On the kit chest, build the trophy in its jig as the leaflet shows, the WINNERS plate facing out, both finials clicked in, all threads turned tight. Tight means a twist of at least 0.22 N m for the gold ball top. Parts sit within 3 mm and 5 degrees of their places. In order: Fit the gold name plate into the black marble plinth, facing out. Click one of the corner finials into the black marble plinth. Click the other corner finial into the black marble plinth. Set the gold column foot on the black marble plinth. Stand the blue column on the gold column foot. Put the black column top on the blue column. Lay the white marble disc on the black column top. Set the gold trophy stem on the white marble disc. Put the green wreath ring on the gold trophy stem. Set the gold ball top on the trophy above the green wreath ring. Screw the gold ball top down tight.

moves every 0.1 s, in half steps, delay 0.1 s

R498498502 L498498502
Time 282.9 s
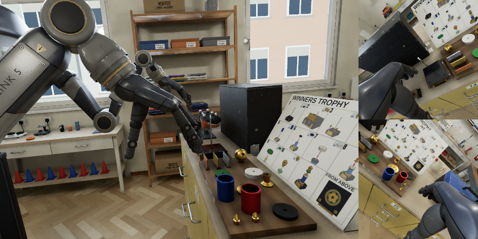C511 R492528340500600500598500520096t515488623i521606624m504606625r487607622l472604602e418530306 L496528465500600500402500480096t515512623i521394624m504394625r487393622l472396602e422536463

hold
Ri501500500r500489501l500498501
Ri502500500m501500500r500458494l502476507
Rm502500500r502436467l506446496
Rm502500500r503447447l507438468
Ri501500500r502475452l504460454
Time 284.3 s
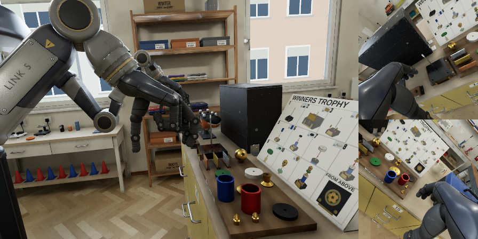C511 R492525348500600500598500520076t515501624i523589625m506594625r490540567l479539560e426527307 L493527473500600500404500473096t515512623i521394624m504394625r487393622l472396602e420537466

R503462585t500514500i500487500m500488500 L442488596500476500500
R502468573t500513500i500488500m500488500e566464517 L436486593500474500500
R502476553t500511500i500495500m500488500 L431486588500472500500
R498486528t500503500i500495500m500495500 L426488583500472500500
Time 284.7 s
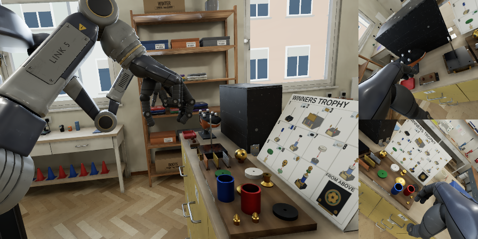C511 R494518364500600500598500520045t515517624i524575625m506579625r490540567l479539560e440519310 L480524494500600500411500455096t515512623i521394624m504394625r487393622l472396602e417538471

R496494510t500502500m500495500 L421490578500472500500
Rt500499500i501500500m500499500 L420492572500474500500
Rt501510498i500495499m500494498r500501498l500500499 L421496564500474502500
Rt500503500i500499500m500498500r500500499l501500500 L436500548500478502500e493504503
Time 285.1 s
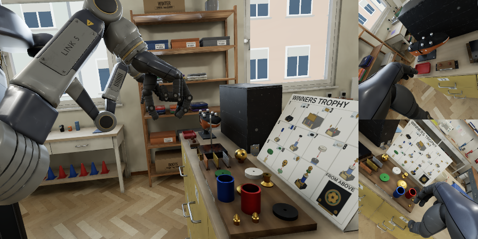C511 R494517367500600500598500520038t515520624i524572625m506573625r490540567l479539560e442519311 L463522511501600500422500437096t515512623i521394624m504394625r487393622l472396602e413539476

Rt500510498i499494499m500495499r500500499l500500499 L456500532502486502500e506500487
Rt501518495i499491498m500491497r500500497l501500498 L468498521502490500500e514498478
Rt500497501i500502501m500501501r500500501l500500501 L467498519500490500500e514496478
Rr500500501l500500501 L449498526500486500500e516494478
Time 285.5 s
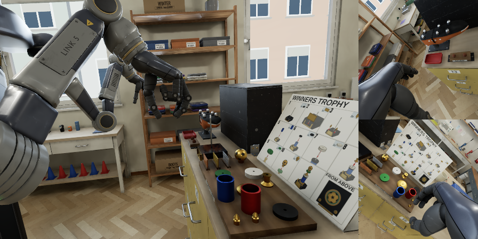C511 R494517367500600500598500520015t516534621i523564624m506565623r490540564l479539558e442519311 L453522518500600500430500428096t515512623i521394624m504394625r487393622l472396602e415539472

Rt499487503i501507501 L428500535502478500500e520492479
L428500533500478502500e516494486
L448500524500484502500e511492496
L470498513e506496499
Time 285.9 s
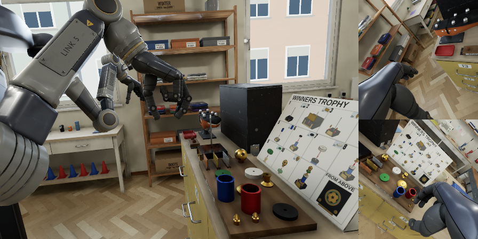C511 R494516367500600500598500520034t515522624i524571625m506571626r490540566l478539560e441519311 L440522525500600499441500419096t515512623i521394624m504394625r487393622l472396602e418537469

L487500504500498500500
L496498501500498500500
hold
hold
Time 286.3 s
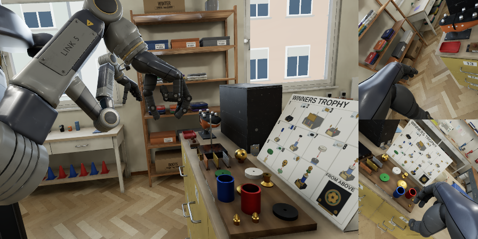C511 R494517367500600500598500520034t515522624i524571625m506571626r490540566l478539560e442519311 L437522526500600500443500418096t515512623i521394624m504394625r487393622l472396602e419537470

L498500500
hold
R496498499
L496500499
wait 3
R498498502e500484486
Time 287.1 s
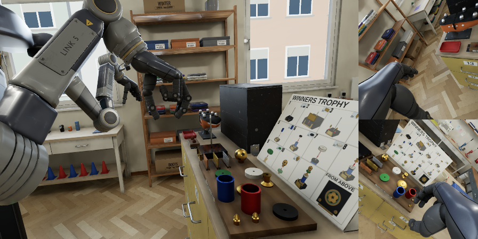C511 R494517367500600500598500520034t515522624i524571625m506571626r490540566l478539560e441519311 L437523526500600500443500418096t515512623i521394624m504394625r487393622l472396602e419537470

Re498460463 L498498500
Re494444450
Re492438450
Re491434454
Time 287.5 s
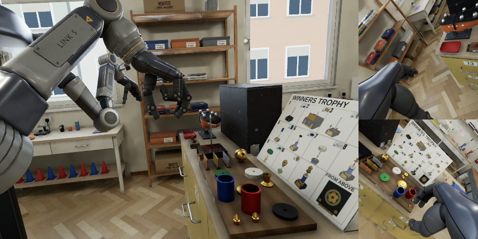C511 R494516367500600500598500520034t515522624i524571625m506571626r490540566l478539560e440508301 L437522526500600500443500418096t515512623i521394624m504394625r487393622l472396602e419537470

Re489428456
Re488424462
Re487422466
Re488426474
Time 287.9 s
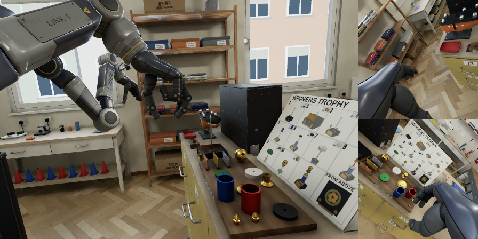C511 R494516367500600500598500520034t515522624i524571625m506571626r490540566l478539560e438491293 L437522526500600500443500418096t515512623i521394624m504394625r487393622l472396602e419537470

hold
hold
hold
hold
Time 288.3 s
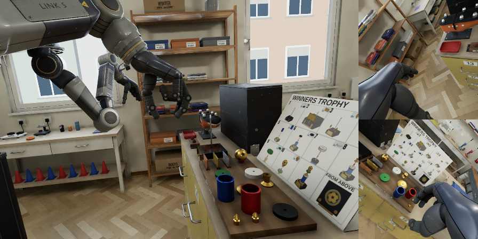C511 R494516367500600500598500520034t515522624i524571625m506571626r490540566l478539560e437486291 L437522526500600500443500418096t515512623i521394624m504394625r487393622l472396602e419537470

B501501500
B507504498
B518510495
B529516491
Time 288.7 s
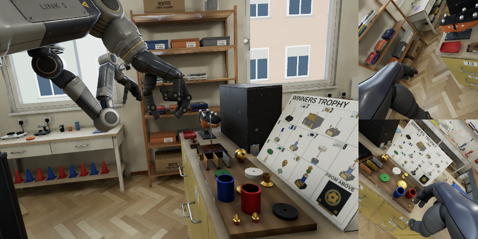C511 R494516367500600500598500520034t515522624i524571625m506571626r490540566l478539560e439486294 L438522526500600500443500418096t515512623i521394624m504394625r487393622l472396602e422537472

B538521489
B545525488
B549528486
B550528485
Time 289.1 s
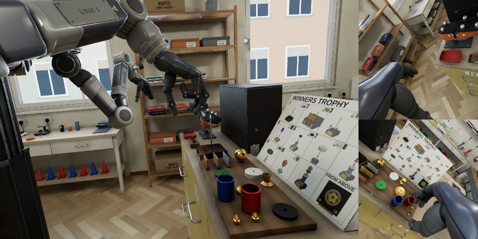C511 R510517377500600500599500516034t515522624i524571625m506571626r490540566l478539560e452486305 L459523538500600500440500420096t515512623i521394624m504394625r487393622l472396602e442537484

B549527486
B545525487
B538521489
B530517491
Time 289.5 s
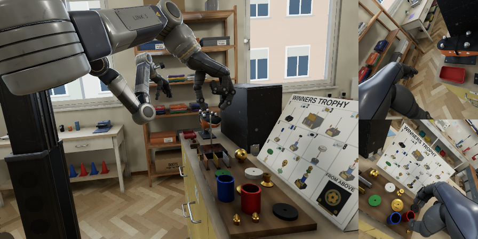C511 R527517386500600500599500512034t515522624i524571625m506571626r490540566l478539560e465486316 L484523549500600499437499423096t515512623i521394624m504394625r487393622l472396602e462537496

B521512494
B510505497
hold
hold
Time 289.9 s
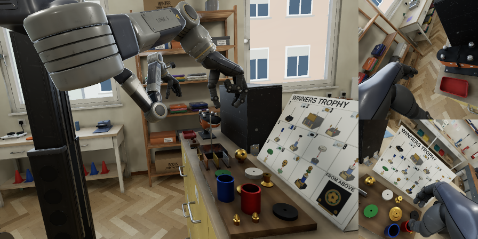C511 R534517390500600500599500510034t515522624i524571625m506571626r490540566l478539560e469486319 L493523554499600499436499424096t515512623i521394624m504394625r487393622l472396602e469537499

hold
hold
hold
hold
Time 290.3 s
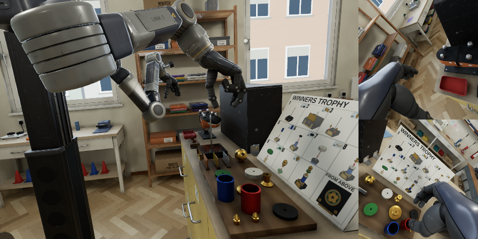C511 R532516389500600500599500510034t515522624i524571625m506571626r490540566l478539560e469486319 L492522552500600500436500424096t515512623i521394624m504394625r487393622l472396602e468537499

hold
hold
hold
R497510512t500502500i500499500m500497499
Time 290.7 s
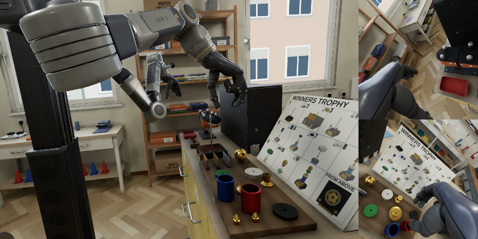C511 R533516389500600500599500510034t515522624i524571625m506571626r490540566l478539560e469486319 L492522553500600500436500424096t515512623i521394624m504394625r487393622l472396602e468537499

R498526528t500506500i500496500m500494499
R497546548
R496560562t500505500i500496500m500495500
R496568570t500503500i500496500e550528539
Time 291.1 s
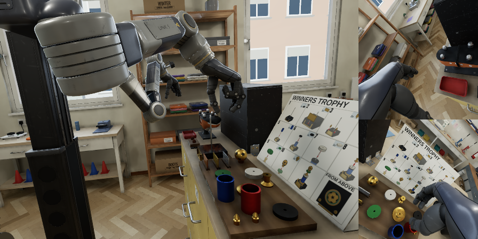C511 R533524397500600500599500510024t515527624i524568625m506566625r490540566l478539560e476490324 L492522553500600500436500423096t515512623i521394624m504394625r487393622l472396602e468537499

R495572574500502500500t500503499i499499500m500499500e553532547
R495574574t501514496i499494499m500494498r500501498l501500498e551538553
R495576574t500503500i500499500m500499500r500501500l501500500e547540557
R495574574t501510497i500495499m500495498r500500498l500500498e540542559
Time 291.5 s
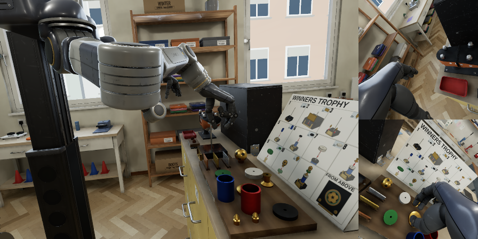C511 R532541413499600500600501510012t516535623i523563625m506561624r490540565l479539559e487498336 L492522553500600500436500423096t515512623i521394624m504394625r487393622l472396602e468537499

R495574574500502498500t499493502i500501501m500503501r500500501l500500501e536544564
R496572570i500501501e530542566
R496568562e522536559
R496554540r500500501e512526539
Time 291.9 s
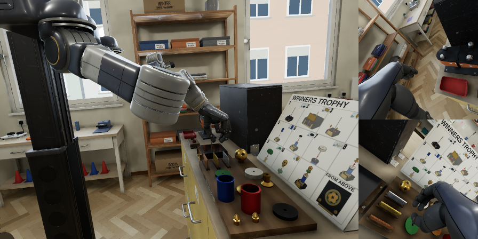C511 R532557429500600500600500509016t515532624i523564625m506563625r490540565l479539559e494507350 L492523553500600500436500423096t515512623i521394624m504394625r487393622l472396602e468537499

R497538516
R498520502
hold
hold
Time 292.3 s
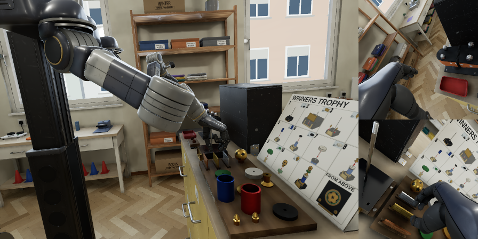C511 R532565433500600500600500509019t515530624i524564626m506563625r490540566l479539560e494510352 L492522553500600500436500423096t515512623i521394624m504394625r487393622l472396602e468537499

hold
R498508508
R497518516
R497528514
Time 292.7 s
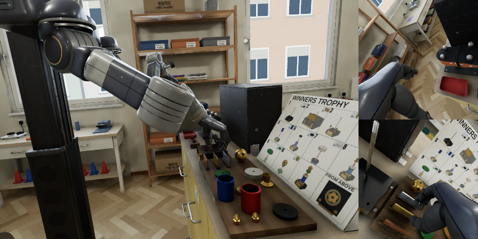C511 R532566434500600500600500509019t515530624i524564626m506563625r490540566l479539560e494511354 L492522553500600500436500423096t515512623i521394624m504394625r487393622l472396602e468537499

R499530510t500504500i500495499m500497500
R498524506t500505500i500494499m500496500
R498512502i500495500m500496500
R498504498t500504500i500496500m500496500
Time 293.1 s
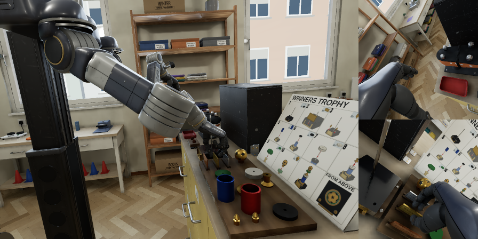C511 R532572436500600500600500509011t515534624i524559625m506561625r490540566l479539560e493514355 L492523553500600500436500424096t515512623i521394624m504394625r487393622l472396602e468537499

Rt500504500i500496500m500496500
Rt500504500i500495500m500496500
R498500500t500504500i500496500m500496500
Rt500504500i500495500m500496500
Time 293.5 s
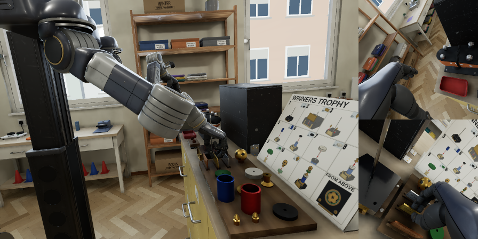C511 R532572436500600500600500509003t515538624i524555625m506556625r490540566l479539560e493514355 L492522553500600500436500423096t515512623i521394624m504394625r487393622l472396602e468537499

Rt500499500i500500499m500496500
Rt500503499i499498499m500499499
Rt501511496i499496498m500498498r500500498l500500498
R498498500t502518494i498493498m500496497r500500497l501500497
